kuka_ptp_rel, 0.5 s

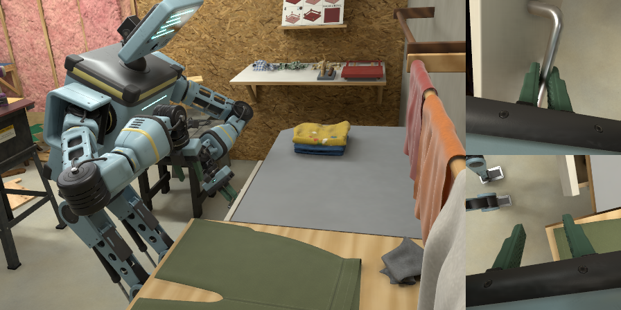R joints 96 58 -61 140 90 -90 -13, 356 -182 964, 8 26 -96, 100 1 9, 50. L joints 86 28 -109 126 8 -91 19, 395 77 751, 65 -5 -76, -76 -3 -65, 12. Torso joints 407. Base. Camera 895 -1268 1512, -32 87 -38, 94 32 -7

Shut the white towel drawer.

L: PTP_REL {A1 0.18, A2 0.22, A3 0.06, A4 -0.71, A5 -0.71, A6 0.72, A7 -0.23}
L: GRIP(9.2)
